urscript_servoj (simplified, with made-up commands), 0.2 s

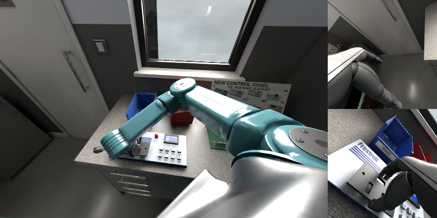R joints 83 19 -106 110 52 -104 138, 416 -111 66, -4 -2 -100, 71 -71 -1, 63, tips 15 8 124, 24 86 125, 7 86 125. L joints 72 65 -31 124 74 -104 45, 419 320 352, 0 0 -100, -100 0 0, 96, tips 15 12 123, 21 -106 124, 4 -106 125. Torso joints 410. Base. Head -37 41. Camera 105 -50 565, 60 -45 -66, -60 -80 0
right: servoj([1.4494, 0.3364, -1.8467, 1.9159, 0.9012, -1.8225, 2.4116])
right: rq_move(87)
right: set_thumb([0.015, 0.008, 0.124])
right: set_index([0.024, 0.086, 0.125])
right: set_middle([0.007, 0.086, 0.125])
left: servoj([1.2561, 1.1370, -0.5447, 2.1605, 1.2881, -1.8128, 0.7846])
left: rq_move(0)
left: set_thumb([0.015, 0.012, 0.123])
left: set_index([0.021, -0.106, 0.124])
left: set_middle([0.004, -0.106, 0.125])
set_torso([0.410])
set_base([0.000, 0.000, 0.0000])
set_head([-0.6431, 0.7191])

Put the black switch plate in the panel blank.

right: servoj([1.4397, 0.3336, -1.8529, 1.9068, 0.8895, -1.8150, 2.4127])
right: rq_move(126)
right: set_thumb([0.016, 0.021, 0.124])
right: set_index([0.024, 0.078, 0.125])
right: set_middle([0.006, 0.081, 0.124])
